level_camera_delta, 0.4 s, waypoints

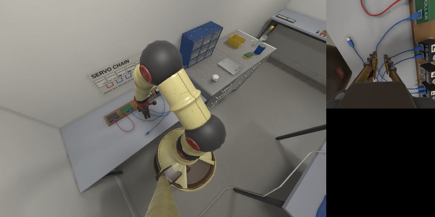R -135 838 386, 1 100 2, -36 -2 93, 21. Base. Camera 1728, 0 88 47, 100 0 0

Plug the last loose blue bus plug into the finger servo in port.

R451501438499469501500
